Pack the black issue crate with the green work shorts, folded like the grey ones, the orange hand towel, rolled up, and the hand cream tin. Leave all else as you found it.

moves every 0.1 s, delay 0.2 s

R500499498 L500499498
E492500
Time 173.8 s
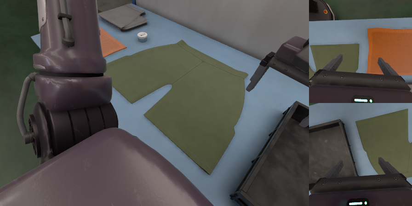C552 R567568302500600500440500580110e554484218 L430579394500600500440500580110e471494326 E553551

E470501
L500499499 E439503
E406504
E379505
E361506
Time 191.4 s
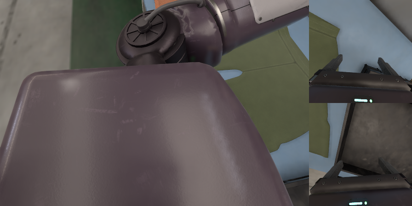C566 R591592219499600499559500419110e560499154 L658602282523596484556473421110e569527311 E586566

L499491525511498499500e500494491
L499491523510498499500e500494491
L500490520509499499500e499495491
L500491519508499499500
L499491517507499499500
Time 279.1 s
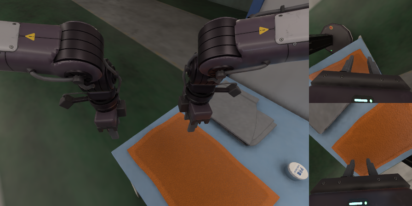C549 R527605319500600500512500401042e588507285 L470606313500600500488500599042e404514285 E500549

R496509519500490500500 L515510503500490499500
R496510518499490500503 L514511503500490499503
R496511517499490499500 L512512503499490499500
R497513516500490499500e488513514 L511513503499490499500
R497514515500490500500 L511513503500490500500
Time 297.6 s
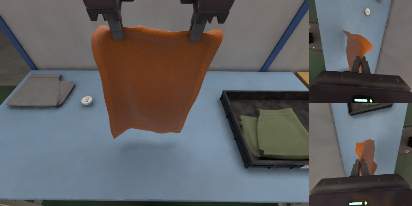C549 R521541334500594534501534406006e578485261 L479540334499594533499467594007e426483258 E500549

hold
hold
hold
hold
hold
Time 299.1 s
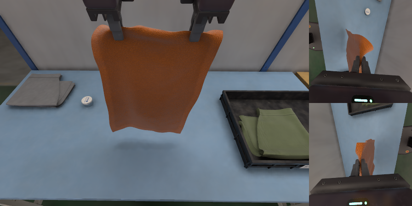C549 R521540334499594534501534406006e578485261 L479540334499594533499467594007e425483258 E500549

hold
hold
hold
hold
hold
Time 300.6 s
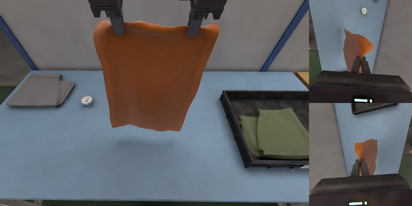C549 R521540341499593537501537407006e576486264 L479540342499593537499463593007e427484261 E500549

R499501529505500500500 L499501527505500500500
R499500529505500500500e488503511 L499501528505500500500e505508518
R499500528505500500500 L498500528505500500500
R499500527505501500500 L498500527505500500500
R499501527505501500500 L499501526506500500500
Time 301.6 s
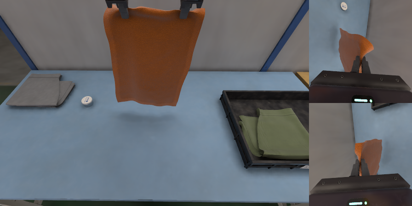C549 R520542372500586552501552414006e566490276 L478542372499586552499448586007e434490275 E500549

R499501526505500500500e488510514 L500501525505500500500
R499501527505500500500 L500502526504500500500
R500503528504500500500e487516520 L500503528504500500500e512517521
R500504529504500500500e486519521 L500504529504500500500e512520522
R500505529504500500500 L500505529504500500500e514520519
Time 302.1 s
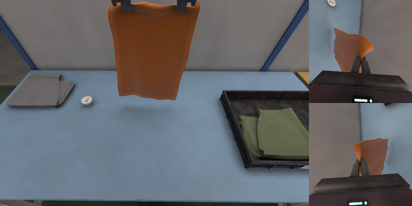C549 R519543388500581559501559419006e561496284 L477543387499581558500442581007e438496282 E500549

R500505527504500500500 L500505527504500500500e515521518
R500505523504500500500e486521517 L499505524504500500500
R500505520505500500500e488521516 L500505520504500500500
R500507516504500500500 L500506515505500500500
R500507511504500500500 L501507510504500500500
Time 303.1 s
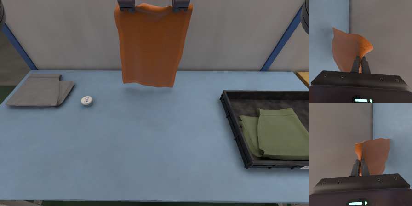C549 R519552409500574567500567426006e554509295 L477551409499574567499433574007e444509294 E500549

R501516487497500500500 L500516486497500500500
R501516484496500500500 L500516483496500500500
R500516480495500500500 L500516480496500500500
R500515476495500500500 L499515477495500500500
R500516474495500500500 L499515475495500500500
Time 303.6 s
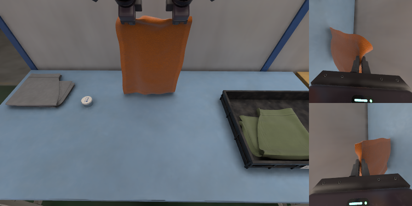C549 R519561404500577564501564423006e560509295 L477561403499577564499436577007e438509294 E500549

R501517475495500500500 L500516475495500500500
R500518476495500501500e509500499 L500518475495500500500
R500519476495500500500 L500519476495500500500
R501520476495500500500 L500520476495500500500e494501500
R500520476495500500500 L500521476495500500500
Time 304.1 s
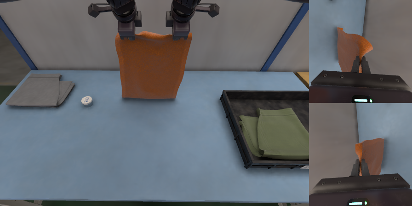C549 R519570391499582557500557418006e568508294 L477570391500582557499443582007e431508292 E500549

R501521476496500500500 L500520476496500500500
R500522475496500500500 L499521475496500500500
R500522475495500500500 L500522475495500500500
R500522475495500500500 L500522476495500500500
R500523475495500500500 L500523476495500500500
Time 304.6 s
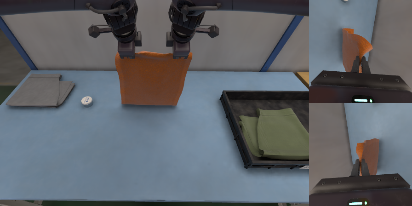C549 R520582379499587550501550413006e574510293 L477582378500587550499450587007e425509292 E500549

R500523475495500500500e504505502 L500523475495500500500
R500523476495500500500e503505502 L500523475495500500500
R500522476496500500500e504507503 L499522475496500500500e497505502
R500522475496500500500e504508503 L499522475496500500500e498505502
R500522475495500500500e503508503 L500522476495500500500
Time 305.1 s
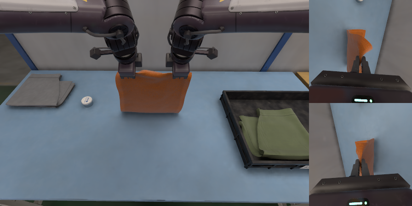C549 R520595366499591542501542409006e578512294 L478595365500591542499458591007e420513292 E500549

R501522476495500500500e502508504 L500522476495500500500
R500521477495500500500 L500521476496500500500
R500520477496500500500 L500520477496500500500
R500520477496500500500 L500520477496500500500
R500520477496500500500 L500520477496500500500
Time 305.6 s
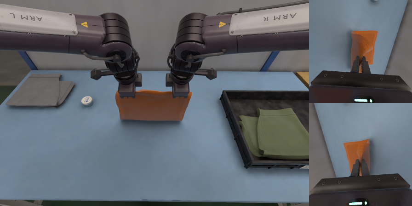C549 R520607353500594534501534406006e580516295 L477607353500594534499466594007e418516293 E500549

R500520477497500500500 L500519477496500500500
R500520477497500500500 L500520477496500500500
R500519477496500500500 L500519477496500500500
R500519477496500500500e499507504 L500519477496500500500e502506504
R500519477496500500500e498507504 L500519478497500500500
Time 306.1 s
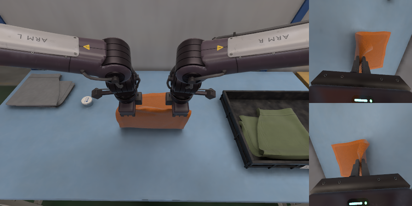C549 R520619341500596528501528404006e582520297 L478619340500596527499473596007e416520295 E500549

R501519477496500500500e499509504 L500519477497501500500
R500519478497500500500 L500519478496500500500
R500518479497500500500 L500518479496500500500
R500516481496500500500 L500516480497500500500
R500513484497500500500 L499514483498500500500
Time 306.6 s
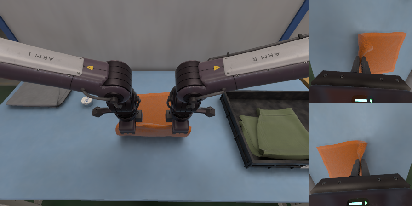C549 R520630329500598521501521402006e582525299 L478630329500598521499479598007e416524297 E500549

R500511485498500500500 L500512486498500500500
R500509487498500500500 L500509489498500500500
R501507490 L500506491498500500500
R501505494499500500500 L500504493
R500502497 L500502495
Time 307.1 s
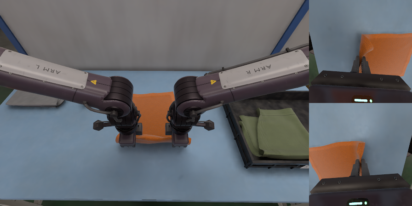C549 R520637321500599516501516401006e582529301 L478637320500599516499484599007e416529299 E500549

hold
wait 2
R500500499
hold
R500501498 L500501498
R499503496499499500500 L499503496499500500500
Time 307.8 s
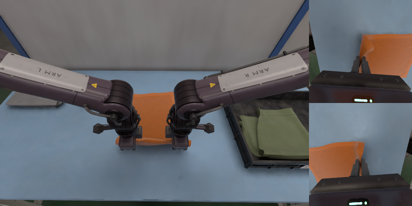C549 R520639319500599515501515401006e582530301 L478639319500599515499485599007e416530299 E500549

R499505493498499500500 L499506492498499500500
R498508491498499500500 L498508490497499500500
R498511490497498500500e493505504 L498510488497499500500
R498512490497498500500 L498512487497498500500
R498511490496498500500 L498512487496498500500
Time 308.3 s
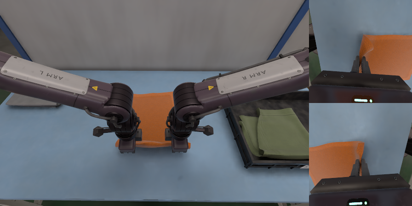C549 R519642317499599513502513401006e581532302 L477641316500599512498488599007e416532300 E500549

R498511489496498500500 L498511488496498500500e502506502
R499510490496499499500 L499510489496498500500
R500510491495499499500 L499510490495499500500
R500509492495499500500 L499509491495500500500
R500508491495500500500 L500508491495500500500
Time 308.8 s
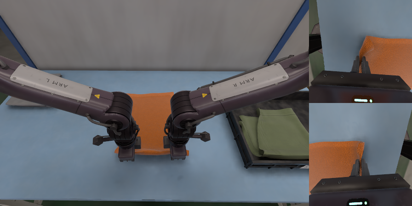C549 R518648312500600505505505400006e578535304 L476648310500600506495494600007e417535301 E500549

R501508491495500500500 L501508491494500500500
R501507493494500500500 L501507492494500499500
R501506494494500500500 L501506494494500499500
R500505495493500499500 L500505496493500500500
R500505497492500499500 L500505498492500500500
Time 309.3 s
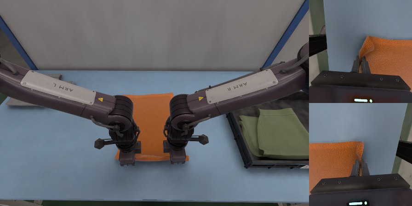C549 R519653308500600495506495400006e578539305 L476653306500600495494505600007e417539302 E500549

R500504499490500500500 L500504499490500500500
R500504502489500500500 L500504501489500499500
R500503505489500499500 L500503505489500499500
R500502506489500499500 L499502506489500500500
R500502507490500499500e483505504 L499502507490500500500
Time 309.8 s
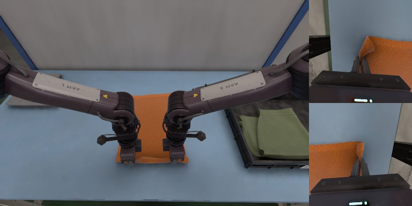C549 R519656307501598478506478403006e575543306 L477656305501598478495522597007e419543303 E500549

R500501507493500500500e485503503 L500501506493500500500e512503504
R499499505495500500500 L500500504495500500500e512502503
R500499502497500500507 L500499503497500500507e508502502
R501500501 L500500501e503501502
R501500501501500500514 L500499501501500500513
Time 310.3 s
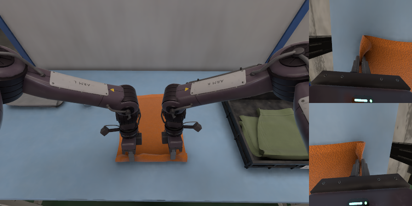C549 R518657311502593462506462408006e569545308 L476657309502593462495538592007e424545305 E500549

R500500501502500500500 L500500502502500500500
R500500502503500500520 L500500502503500500520
R500499503503500500500 L500499502503500500500
R500499502502500500506 L500499502502500500506
R499499502502500500500 L500499503502500500500
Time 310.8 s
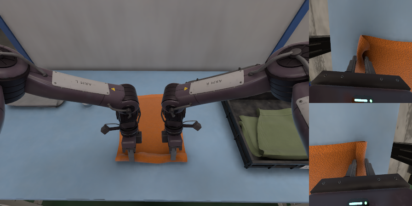C549 R518657313502593464506464407026e569545308 L476657310502593464495536593027e424545305 E500549

R500499503503500500507 L499499503503500500506
R500498503503500500500 L499498503503500500500
R500498502502500500506 L500498502502500500507
R500498502502500500500 L500498502502500500500
R500498503503500500500 L500498503503500500500
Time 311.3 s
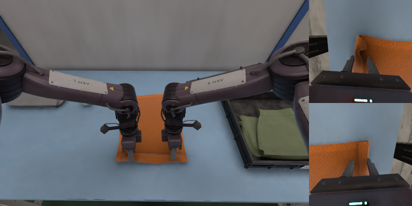C549 R518657314502595468506468405039e569545308 L476657312502595468495532595039e423544305 E500549

R500497504503500500500 L500497504503500501500
R500495503503500501500 L500495503503500501500
R500493503503500501500 L500494503503500500500
R500492503503500500500 L500492503503500500500
R500491503503500500500 L500490503503500500500
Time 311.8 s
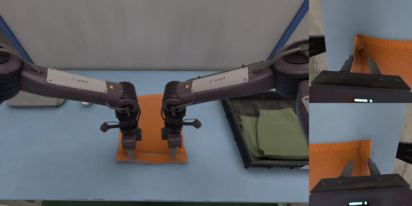C549 R518656317502596473506473404045e570543307 L476656315501596473495527596046e423543304 E500549

R500490503503500500500 L500490503503500500500
R500490502503500500500 L500490502503500500500
R500489500505500500500 L500489501505500500500
R500488500507500500500 L500488500507500500500
R500487499507500501500 L500488499507500500500
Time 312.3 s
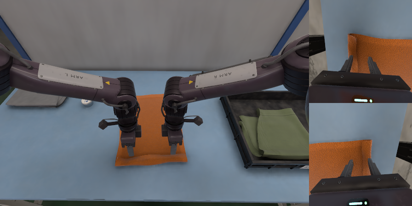C549 R518651319501598478506478403045e572540306 L476651317501598478495522597046e421540303 E500549

R500487498507500501500 L500487498507500501500
R501486497508500500500 L500485497508500501500e498488496
R501485496508500500500 L501485496508500500500e497487495
R500486496507500500500 L501486496506500500500
R500489496505500500500e501492497 L500488497505500500500
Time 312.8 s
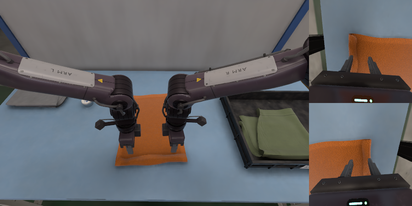C549 R518644319501600492506492401045e577534304 L476644317500600492495508600046e417534301 E500549

R500493497e501493498 L500493498504500500500
R500497499501500500500 L500498498
L500499499
hold
hold
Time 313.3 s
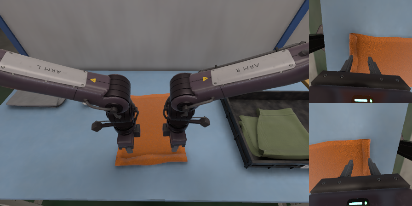C549 R518639318500600500506500400045e579530303 L476639316500600500495500600046e415530299 E500549

R500500496501500500500 L500500495
R500501493502500500500 L499501492502500500500
R499504491503500501500 L499503489503500500500
R499506489504501501503 L499505487504500501503
R499508489504501500500 L499508486504500501500
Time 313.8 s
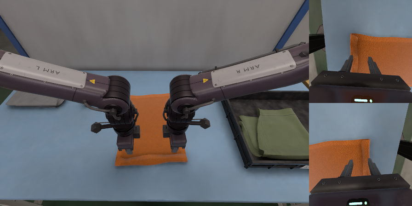C549 R518640317500600502506502400045e579530302 L476640314500600501495499600046e415530299 E500549

R499509489505500500500 L499510487505500500500
R499511491506500500500 L499512489505500500500
R499513493505500500504 L499512491505500500500
R499514494505500501500 L499513493505500500500
R500514496505500501500 L499515495506500500500
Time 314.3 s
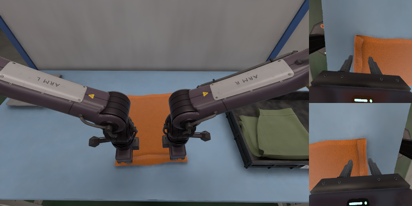C549 R517645312500599511505511401048e578533304 L475644308499600510495490599049e415533300 E500549

R500515498505500500500e492508504 L500516496505500501500e509509506
R500516499504500500500 L500516499504500501500
R500516501 L500516501e502518504
R500515503501500500494 L500516502501500500494e493521501
R499513502 L499513502e494516500
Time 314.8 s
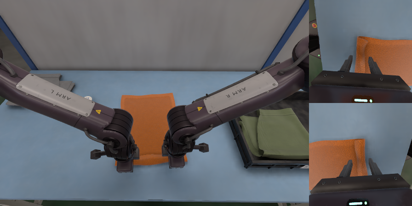C549 R517653310499598519505519402050e575538306 L475653306498598519495481598049e419538303 E500549

R500509501500500500488e503512501 L500509502500500500488
R501505500496500500500 L500506501496500500500
R501503500493500500482 L501503499493500500489
R500501501492500500500 L501500500492500499500
R499499500492500499481e503507500 L500499500491500499494
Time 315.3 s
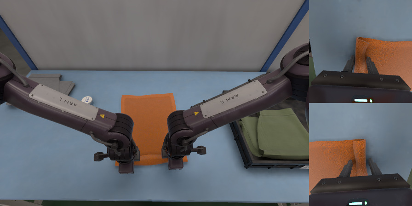C549 R517660311499599517505517402050e575544307 L475660307498599517495483598037e418546303 E500549

R499498499491500499500 L499499500491499499500
R500498499491500500494 L500498500492500500494
R501498500492500500500 L500498499492500500500
R501498500492500500494 L501498499492500500494
R500498500491500500500 L500498500491500500500
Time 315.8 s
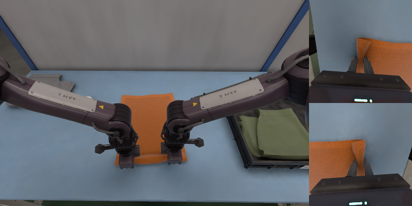C549 R517660312500600501505501400019e576546306 L475660308499600501494499600019e416546302 E500549

R500498500491500499500 L500498500491500499500
R500498500492500499500 L500498499491500499500
R500498499492500500500 L500498500492500500500
R500497500493500500500 L500497501494500500500
R500497500495500500500 L500497502495500500500
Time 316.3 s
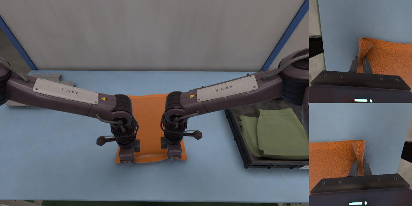C549 R517659312501599484505484401015e575547307 L475659308501599484494516599014e417547303 E500549

R500497500495500500500 L500497502495500500500
R500496500495500500500 L500496502495500499500
R500496501496500500500 L500496502495500499500
R500497501496500499500 L500497502495500500500
R500497501495500499500 L500497502496500500496
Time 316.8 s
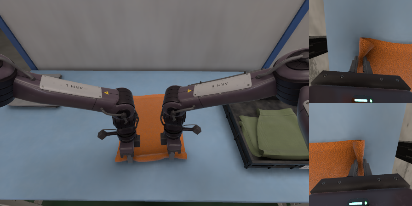C549 R517658313501596473505473404015e573548307 L475658309501596473495527596014e418547303 E500549

R500497501495500500500 L500497502496500500509
R500497500
L500499499
hold
hold
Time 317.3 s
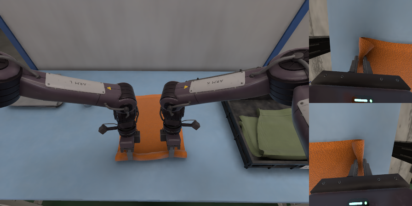C549 R517657314501594466505466406015e570548308 L475657311502594466495534594014e420547304 E500549

L500499499
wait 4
L499500499
hold
hold
hold
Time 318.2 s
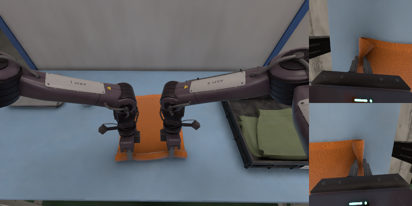C549 R517656314501594466505466406015e570548308 L475657311502594466495534594015e420547304 E500549

R500499500496500499500 L501498500495500500500
R500498500492500499500 L501496501491500500500
R500497501490500500500 L501496502490500499500
R501497501490500500500 L500497502491500499500
R501497501490499499500 L500497501491500500500
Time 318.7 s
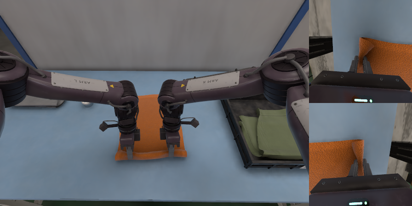C549 R517656314502591458505458409015e567549308 L475656311502591458495542590015e423548305 E500549

R500496500490499499500 L500496500490500500500
R500496500491500499500 L500496501490500500500
R501497500492500500500 L500497501491500500500
R501499501495500500500 L500500501495500500500
R500502501 L500502501
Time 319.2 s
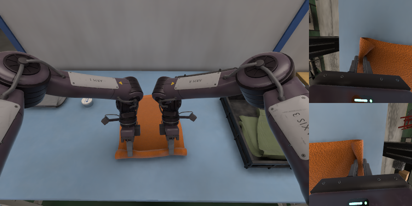C549 R517654315504582442504442419015e557552309 L475654313503581442495558581015e431551307 E500549

R500503500 L499503500
R501503500 L500503500
R500503501500500500500 L500504501
R500504501500500500503 L500504501500500500510
R500504500 L500503501
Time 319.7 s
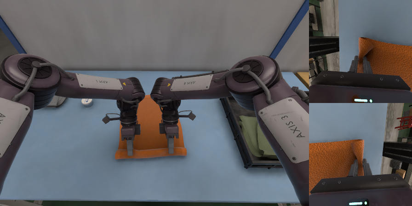C549 R517656316504580440505440420015e552554309 L475656314503579439495561579015e435552307 E500549

R501503500500500500505 L500502501501500500505
R501501499502500500500 L500501500503500500500e500497500
R501500499505500500505 L500500499505500500500
R501499499507500500500 L500499499507500500500
R500499499507500501503 L500499499507500500507
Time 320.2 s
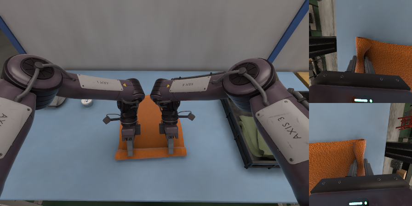C549 R517657317504581441505441419023e551555308 L474657315503581442495559581020e436553307 E500549

R500499500507500501500 L500499500506500501500
R500499500507500500500 L500500500506500501500
R501500500506500500500e507495500 L501500500507500500500
R500500500506500501500 L500499500507500500500
R500499501507500501500 L499499501507500500500
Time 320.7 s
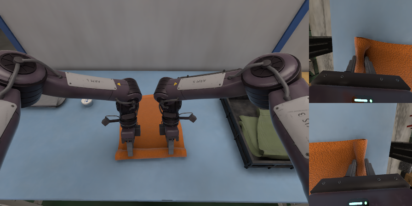C549 R516657318503588452505452412026e560552309 L474657315502588452495548588027e430550306 E500549

R500499503508500500500 L500499504508500500500
R501500505508501500500 L500500505508500501500
R500500506508500501500 L500500505507500501500
R500500505508500501500 L500500505507500500500
R500499504507500500500 L500500505508500500500
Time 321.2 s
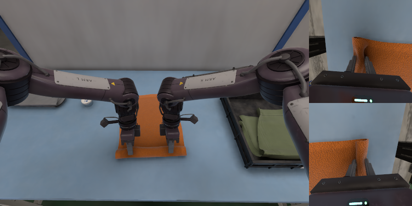C549 R517657320502594465505465406026e566549308 L474657318501594465494535593027e424547305 E500549

R500499505507500500500 L500499505508500500500
R499500505508500500500 L500499505507500500500
R500500505508500500500 L500500505507500501500
R500500505507500501503 L500500505508500501500
R500500505507500501500 L500500505508500500500e498496499
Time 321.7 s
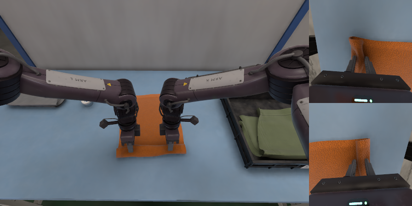C549 R516657323502598479505479402026e569547308 L474657321501598478494522597027e421546304 E500549

R500499504508500500504 L500499504507500500504
R500495502506500500500 L500495502505500500500
R500490500503500500500 L500490500504500500506
R500489499502500500500e502490499 L500488499
R500489498502500500505 L500489498502500500503
